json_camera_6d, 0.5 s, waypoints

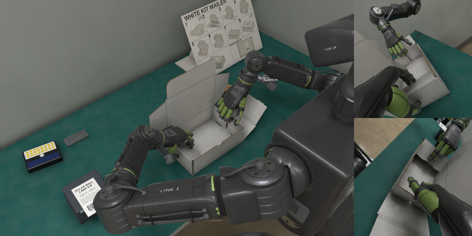R 230 -12 1299, 19 58 79, -81 55 -21, 0, tips 64 96 80, 23 80 105, 5 84 111, -14 78 106, -31 68 91. L 15 117 1192, 17 58 80, -74 61 -29, 46, tips 15 -26 123, 24 -85 125, 6 -87 125, -10 -40 62, -22 -39 57. Base. Camera 989, 0 -70 -71
{"right": {"position": [0.230, -0.012, 1.299], "rotation": [0.559, 0.598, -0.575, -0.807, 0.553, -0.210], "gripper": 0.000, "thumb": [0.064, 0.096, 0.080], "index": [0.023, 0.080, 0.105], "middle": [0.005, 0.084, 0.111], "ring": [-0.014, 0.078, 0.106], "little": [-0.031, 0.068, 0.091]}, "left": {"position": [0.015, 0.117, 1.192], "rotation": [0.656, 0.536, -0.532, -0.736, 0.612, -0.289], "gripper": 0.046, "thumb": [0.015, -0.026, 0.123], "index": [0.024, -0.085, 0.125], "middle": [0.006, -0.087, 0.125], "ring": [-0.010, -0.040, 0.062], "little": [-0.022, -0.039, 0.057]}, "base": [0.000, 0.000, 0.000]}

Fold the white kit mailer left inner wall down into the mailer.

{"right": {"position": [0.234, -0.008, 1.305], "rotation": [0.552, 0.590, -0.589, -0.804, 0.565, -0.188], "gripper": 0.000, "thumb": [0.064, 0.096, 0.080], "index": [0.024, 0.082, 0.105], "middle": [0.005, 0.084, 0.111], "ring": [-0.015, 0.082, 0.108], "little": [-0.032, 0.068, 0.091]}, "left": {"position": [0.014, 0.134, 1.206], "rotation": [0.656, 0.533, -0.534, -0.736, 0.607, -0.299], "gripper": 0.043, "thumb": [0.015, -0.026, 0.124], "index": [0.023, -0.082, 0.126], "middle": [0.006, -0.086, 0.125], "ring": [-0.010, -0.040, 0.063], "little": [-0.021, -0.039, 0.058]}, "base": [0.000, 0.000, 0.000]}
